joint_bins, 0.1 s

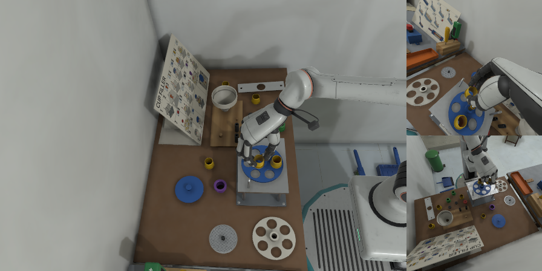R joints 25 -5 114 23 63 -75, 543 -63 240, -3 18 -98, 95 30 2, 25, tips 21 43 177, 34 89 179, 8 90 177, -14 61 79, -31 59 72. Torso joints 376. Base. Camera 596 445 1173, 13 -53 -84, -99 -8 -10

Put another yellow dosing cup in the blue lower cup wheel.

131 127 136 131 130 112 20 128 128 128 128 128 128 128 128 128 128 128 128 128 128 128 128 128 128 128
